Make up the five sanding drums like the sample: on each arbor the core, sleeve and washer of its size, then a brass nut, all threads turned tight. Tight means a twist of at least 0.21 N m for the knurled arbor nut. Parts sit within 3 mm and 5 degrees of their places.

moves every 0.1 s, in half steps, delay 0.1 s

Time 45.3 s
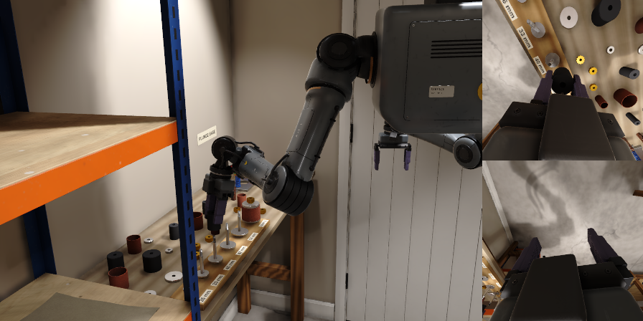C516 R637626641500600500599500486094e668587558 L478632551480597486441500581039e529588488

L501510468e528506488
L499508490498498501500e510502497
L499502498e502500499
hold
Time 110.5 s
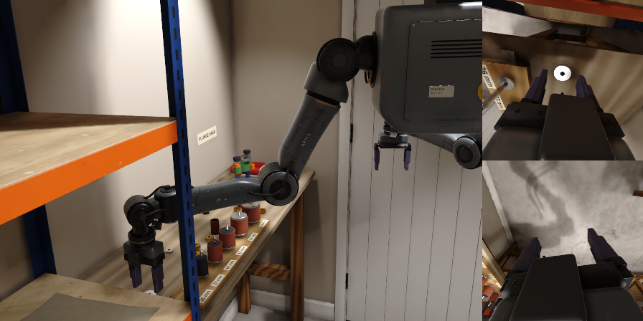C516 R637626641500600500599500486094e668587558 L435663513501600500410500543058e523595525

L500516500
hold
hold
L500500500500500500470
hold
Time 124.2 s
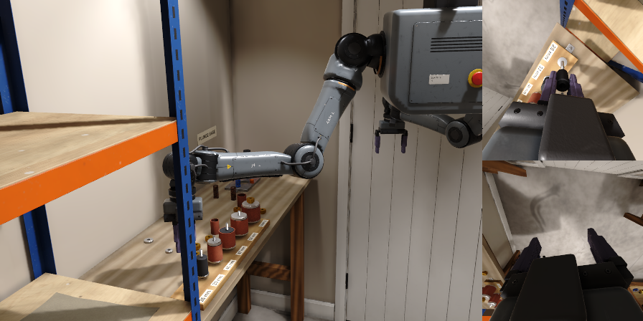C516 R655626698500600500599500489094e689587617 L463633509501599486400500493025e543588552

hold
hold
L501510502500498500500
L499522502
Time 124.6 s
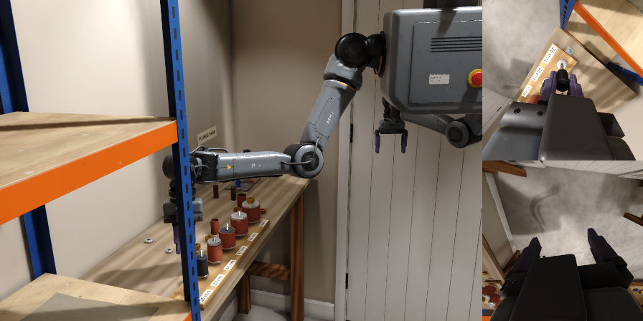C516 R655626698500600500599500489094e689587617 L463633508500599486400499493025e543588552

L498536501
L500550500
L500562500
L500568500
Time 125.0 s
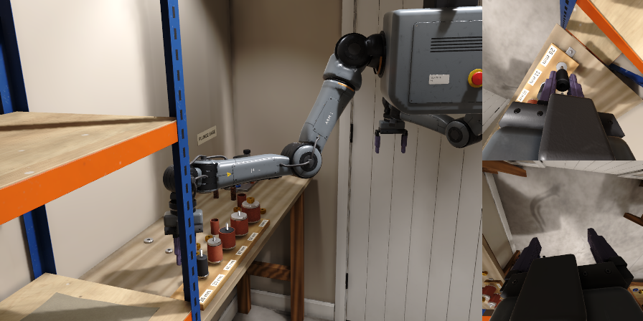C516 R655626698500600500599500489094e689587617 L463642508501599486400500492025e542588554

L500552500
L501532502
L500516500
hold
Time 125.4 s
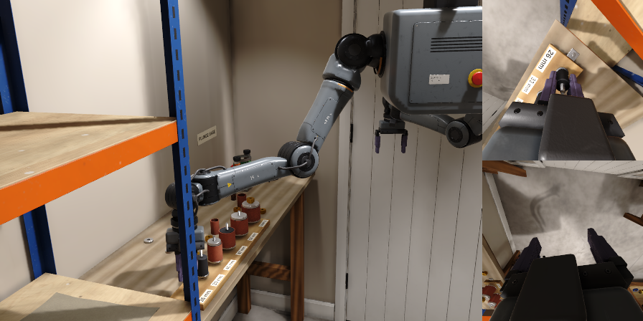C516 R655626698500600500599500489094e689587617 L463653508501599486400500492025e541588557

hold
L500500500500500500515
hold
hold
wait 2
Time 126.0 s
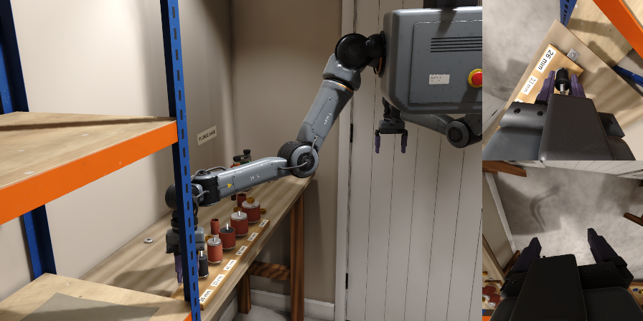C516 R655626698500600500599500489094e689587617 L463653508501599486400499492037e540588557

hold
L500494500
L500470500
L500444500500502500500
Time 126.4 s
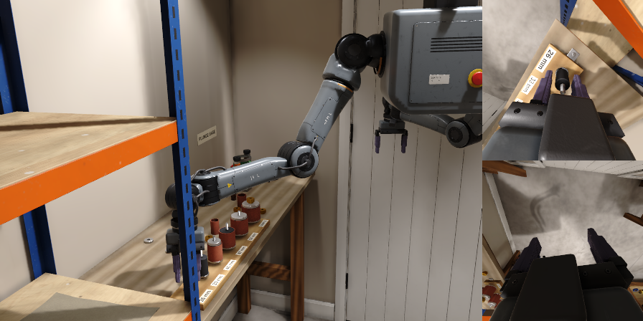C516 R655626698500600500599500489094e689587617 L463652508501599486400499492040e541589557

L499426504502508499500
L500424516504512499500
L505448544504514499500
L509476574504516499503
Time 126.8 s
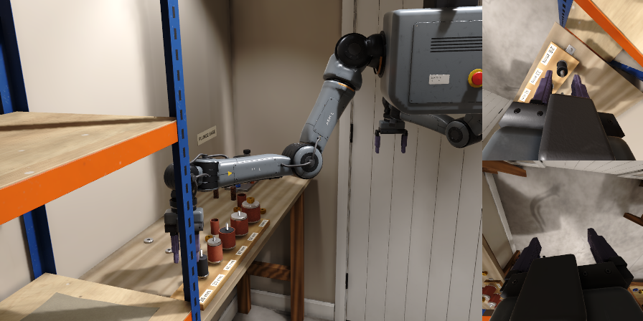C516 R655626698500600500599500489094e689587617 L463638509500599487400499497040e543589554

L515500604504518499500
L515512620504520499500e540532541
L514520625506522498500
L514522625506522498500
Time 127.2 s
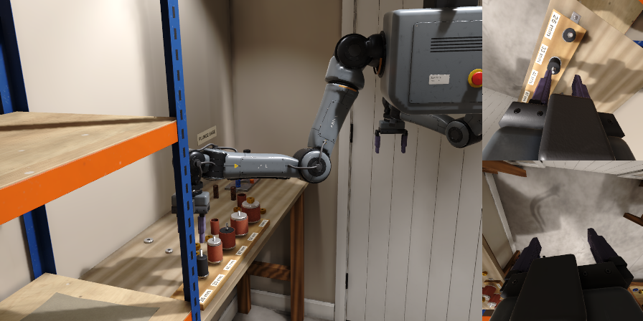C516 R655626698500600500599500489094e689587617 L465636531499599489401500511043e551595560

L514524625506522498500
L514526625506522498500
L515526626506522498500
L514524625504522499503
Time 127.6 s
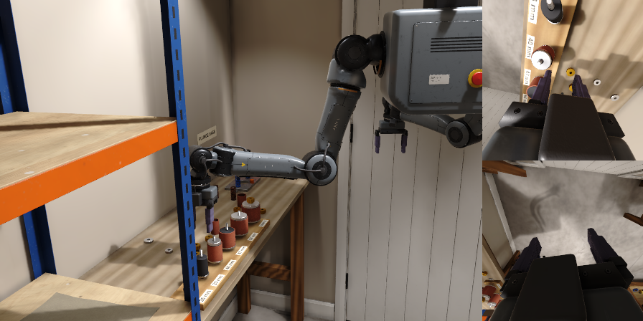C516 R655626698500600500599500489094e689587617 L469641559498600494404500528043e558599569

L516524624504522499500
L516524624506522498504
L515524622505520497500
L514522616505520497500
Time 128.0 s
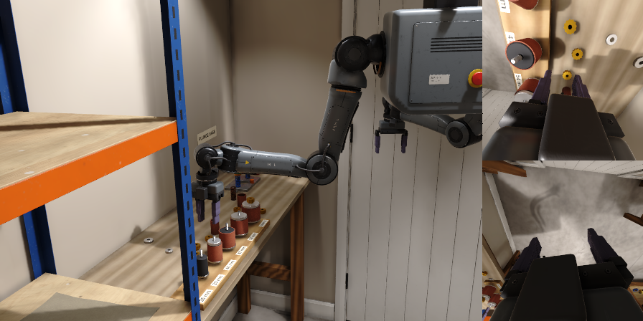C516 R655626698500600500599500489094e689587617 L472646587498600497410500544047e561601577

L510518593504516499500
L508512562502512499500
L504506530502506499500
hold
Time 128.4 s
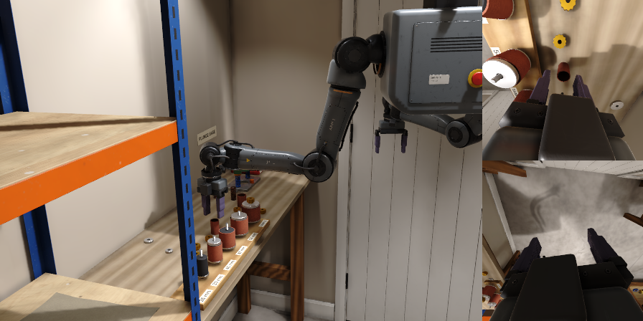C516 R655625698500600500599500489094e689587617 L475650607500600499417500555047e561601583

hold
hold
hold
hold
L500518500
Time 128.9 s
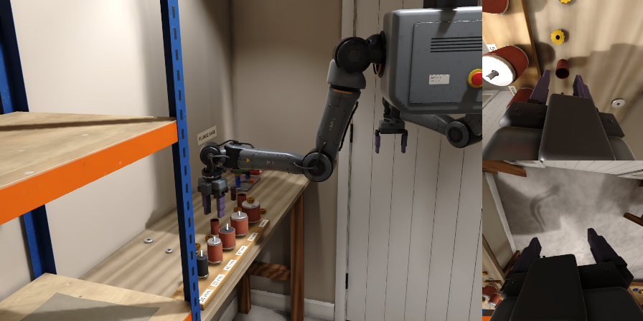C516 R655626698500600500599500489094e689587617 L475651608500600500417500556047e561601584

L500538500
L502550499
L502552499
L502542499
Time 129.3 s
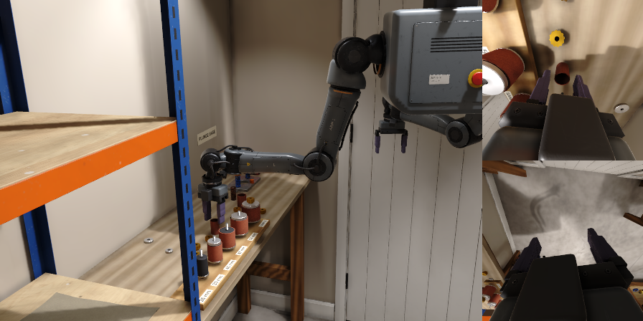C516 R655626698500600500599500489094e689587617 L475658608500600500417500556047e561601586

L500528500
L500514500
hold
L500500500
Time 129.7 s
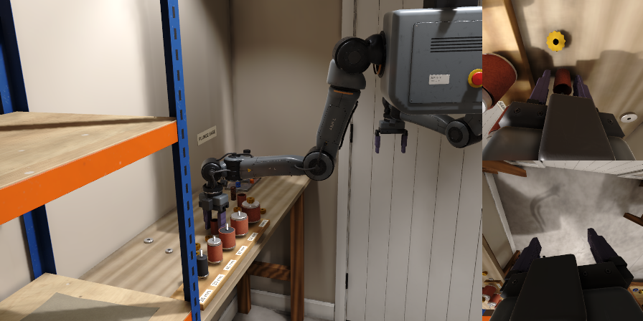C516 R655626698500600500599500489094e689587617 L475664608500600500417500556047e562601588

L500500500500500500475
hold
hold
hold
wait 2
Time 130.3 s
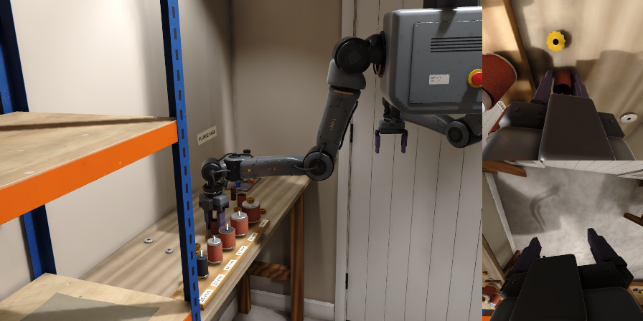C516 R655626698500600500599500489094e689587617 L475665608500600500417500556032e562601588

hold
hold
hold
L500500500500500500490
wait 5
L500474500500498500500
L499452496500496500500
L495454483500492500500
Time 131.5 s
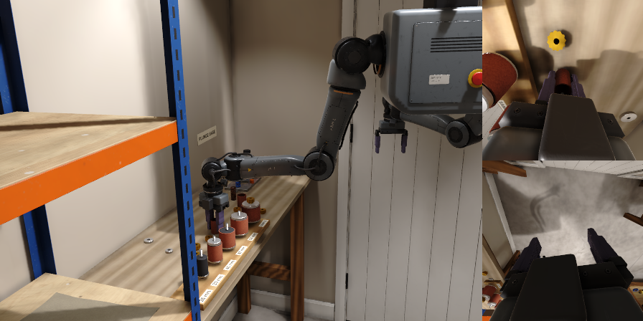C516 R655626698500600500599500489094e689587617 L475661608500600500416500555030e562601587

L494464462500488500500
L492468430500480500500
L489470402499476498500
L487468386499474498500
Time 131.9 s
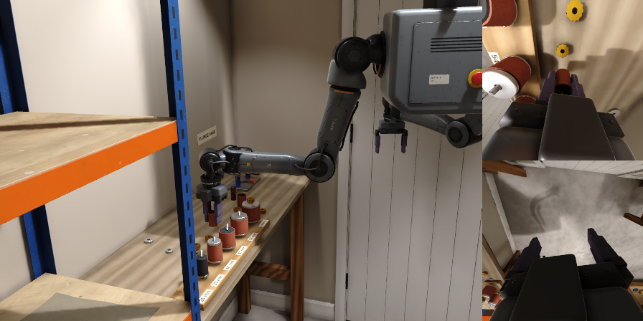C516 R655625698500600500599500489094e689587617 L474653600499600500411499546030e562601583

L486466384500472500500
L486468384500470500500
L486468382498470501500
L484466382498472501500
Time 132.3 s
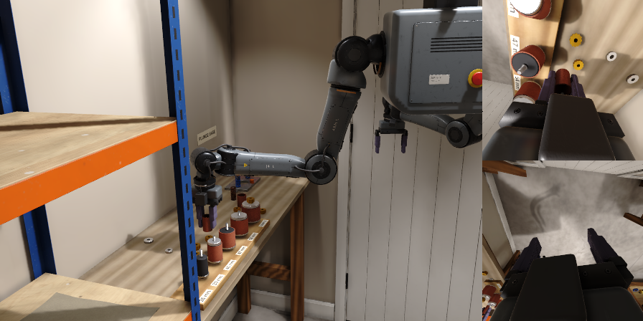C516 R655626698500600500599500489094e689587617 L471646574500600501403500526030e559600576

L486466382500472500500
L486466384500472500500
L486468382498472501500
L486474382498472499500
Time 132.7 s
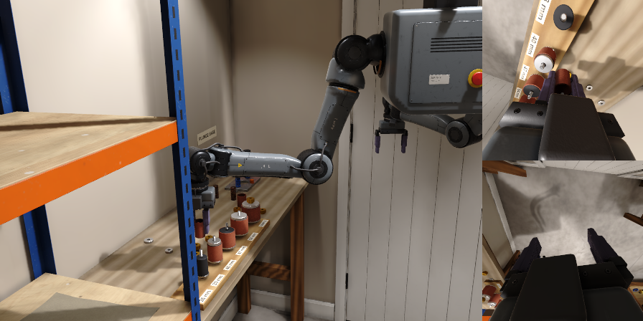C516 R655626698500600500599500489094e689587617 L467637544499600500400499502030e551596565

L486480382499472498500
L486488384500472500500
L486496392499474502500
L489510420498482501500
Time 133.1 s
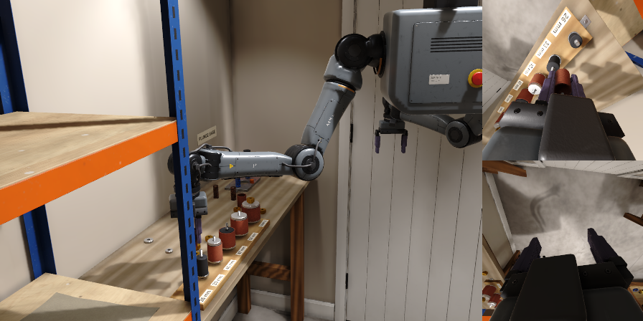C516 R655626698500600500599500489094e689587617 L464634518500600501402500480030e541589556

L493522450498490501500
L498536478498494501500
L500542494
L502530501
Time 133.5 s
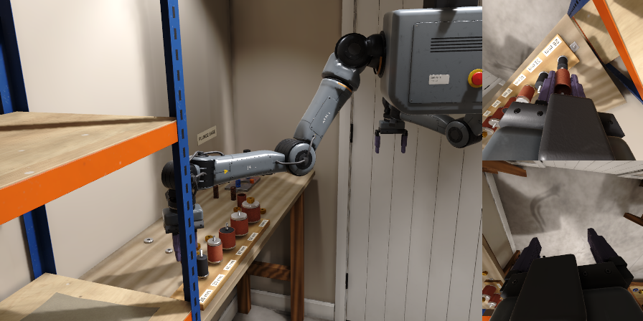C516 R655626698500600500599500489094e689587617 L463640508500600500404500472030e537586556

hold
hold
hold
L500506500
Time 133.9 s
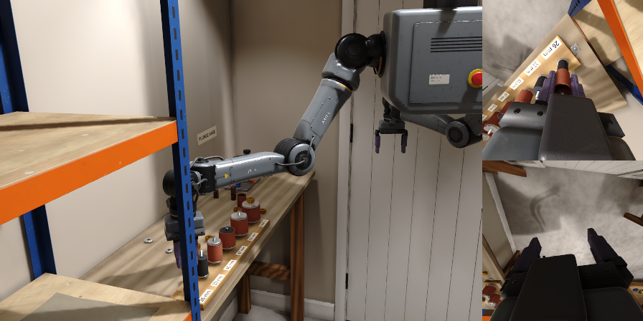C516 R655626698500600500599500489094e689587617 L463642508500600500404500472030e538586556

L498512499
L498514501
L500512500
L500508500
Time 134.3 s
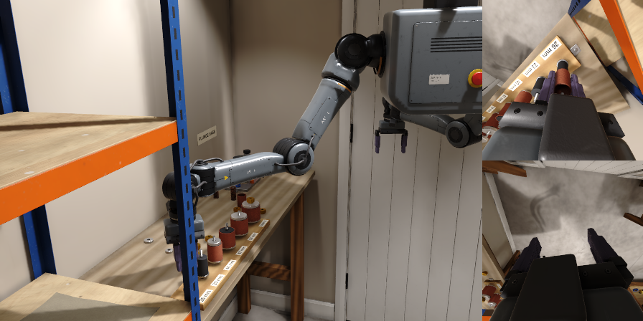C516 R655626698500600500599500489094e689587617 L463645508500600500404500472030e537586556

hold
hold
hold
L500526500
L500550500
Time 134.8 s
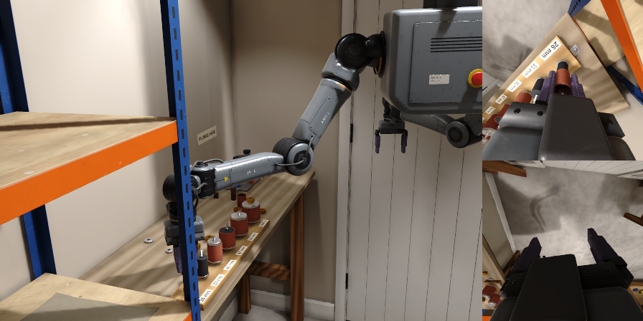C516 R655626698500600500599500489094e689587617 L463645508500600500404500473030e537586557

L501550502
L500538500
L499522498
hold
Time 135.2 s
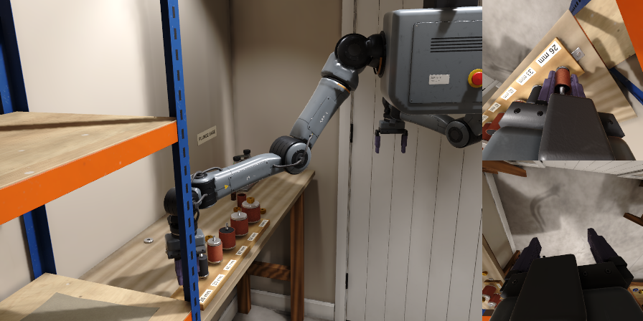C516 R655626698500600500599500489094e689587617 L463656508500600500404500473030e535585558

L500500500
hold
L500500500500500500514
hold
hold
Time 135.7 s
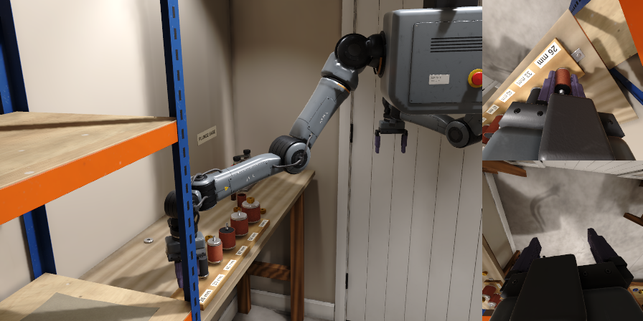C516 R655626698500600500599500489094e689587617 L463656508500600500404500473030e535585558

hold
hold
hold
L500494500
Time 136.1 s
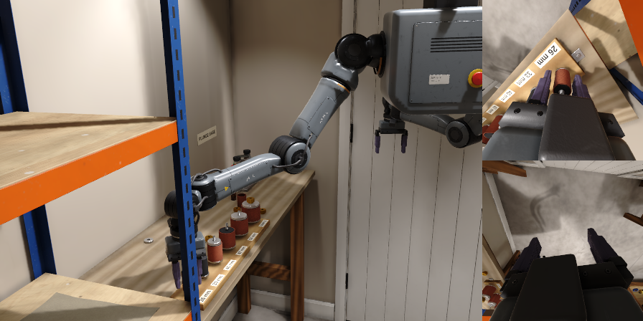C516 R655626698500600500599500489094e689587617 L463656508500600500404500473044e535585558

L500470500
L500444500500502500500
L501420504500510500500
L505412511500518500500
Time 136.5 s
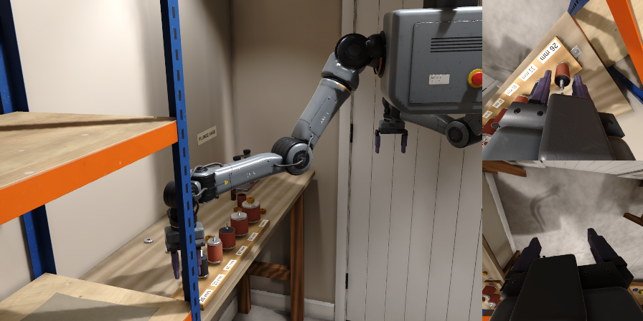C516 R655626698500600500599500489094e689587617 L463647508500600500403499474044e536586557

L510436537500520500500
L515468566501520498503
L523490597501522498500
L527500617500526500500e559540543
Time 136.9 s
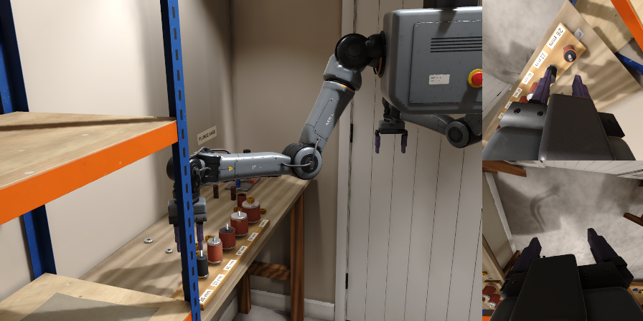C516 R655626698500600500599500489094e689587617 L465635519500600500401500489044e543590557

L529510625502528499500
L529512627502528499500
L526510623500528500500
L528510623500526500500
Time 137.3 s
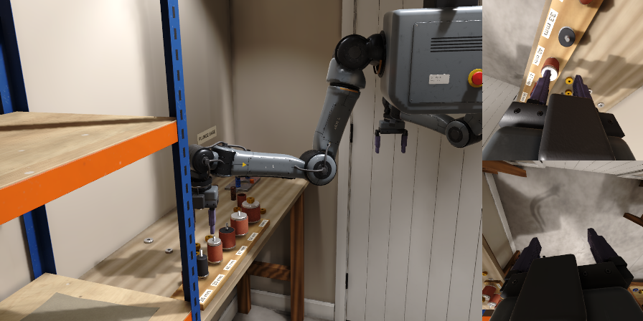C516 R655626698500600500599500489094e689587617 L471636547499600499401499511047e556598566

L529510625501526498500
L528510623501528498503
L526510621502528499500
L528510623502528499504
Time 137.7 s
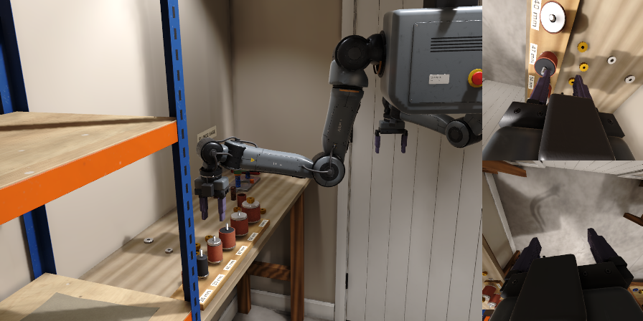C516 R655626698500600500599500489094e689587617 L478638574500600499405500532047e564601571

L528510623500528500500
L526510623500526500505
L526510623502526499500
L526508623502528499500
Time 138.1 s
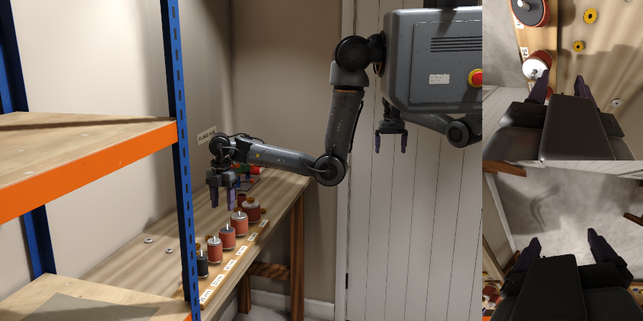C516 R655626698500600500599500489094e689587617 L484641602500600499414500551052e568602576

L528508623502528499500
L528508621500528500500
L528510623500528500500
L526510623502526499503
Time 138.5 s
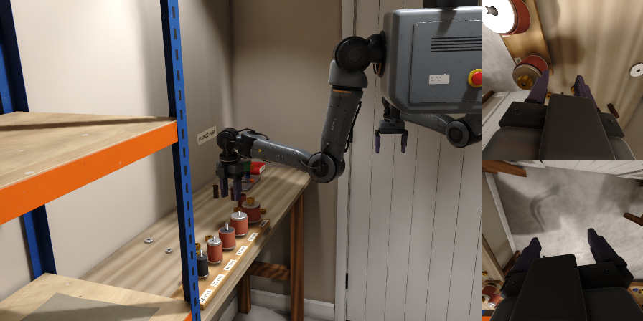C516 R655626698500600500599500489094e689587617 L490643630500600499427501568052e566602582

L526508623502526499500
L528508621502528499500
L525510609502526499500
L520514592502520501500
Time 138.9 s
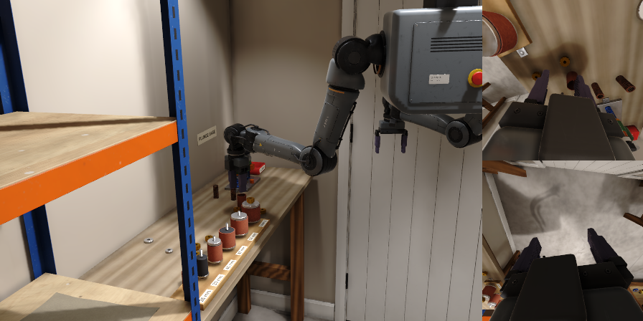C516 R655626698500600500599500489094e689587617 L496645657500600500443501582052e562600594

L514524560501512502500
L507532527
L502522508
L500508500502500499500
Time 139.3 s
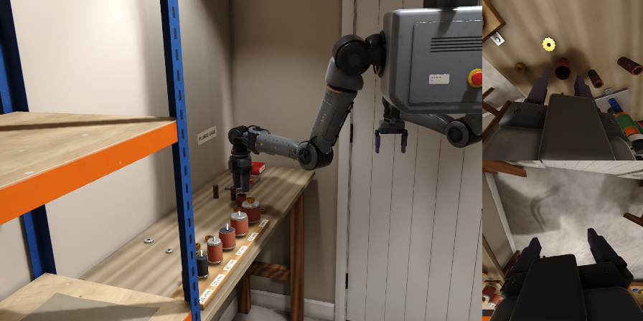C516 R655626698500600500599500489094e689587617 L499650668500600499449500586055e560598603

hold
hold
hold
hold
L502518499
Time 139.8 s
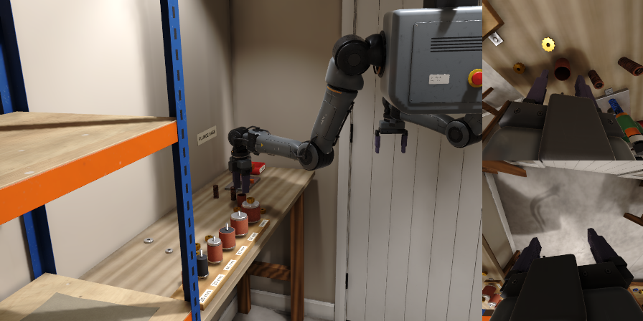C516 R655626698500600500599500489094e689587617 L499651668500600500449500586055e561598603

L502536499
L500548500
L498552501
L500542500
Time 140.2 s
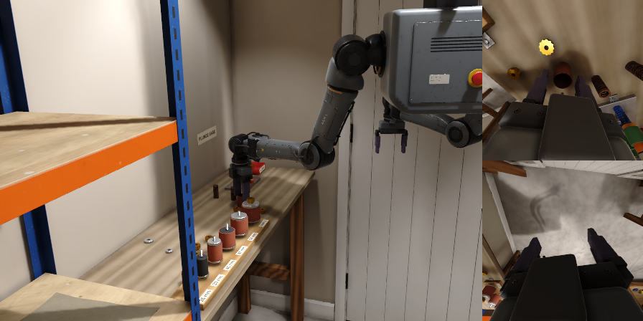C516 R655626698500600500599500489094e689587617 L499659668500600500449500586055e562598604

L500530500
L500514500
hold
hold
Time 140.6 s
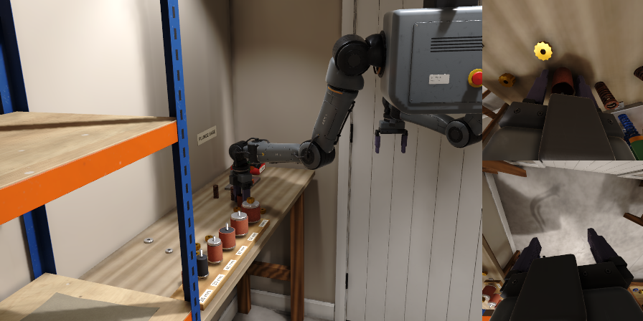C516 R655626698500600500599500489094e689587617 L499664668500600500449500586055e563598605

L500500500500500500475
hold
hold
hold
hold
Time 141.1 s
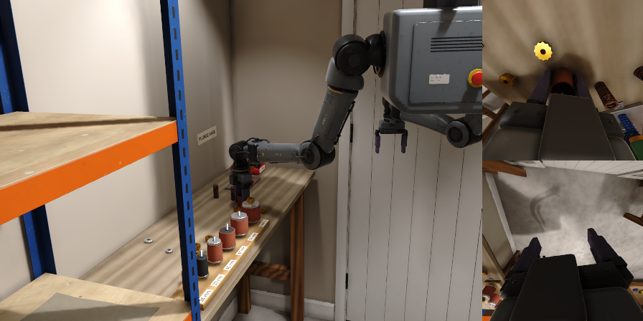C516 R655626698500600500599500489094e689587617 L499665668500600500449500586040e563598605

hold
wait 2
L500474500500500500490
L500448500
L498438494500494500500
